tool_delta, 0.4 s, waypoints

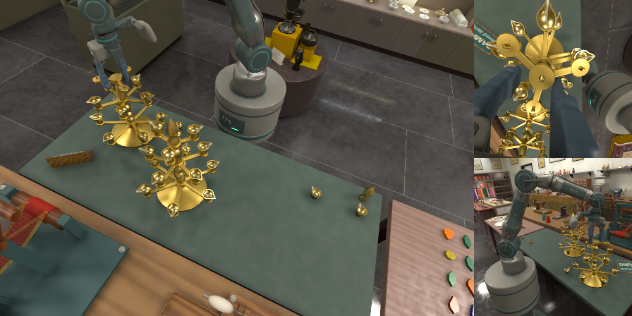R -347 597 759, 6 100 6, 76 -8 65, 55. Base. Camera 878, 7 81 59, 100 -9 0

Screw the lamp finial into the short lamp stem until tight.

R499502500500498500500 B500500500
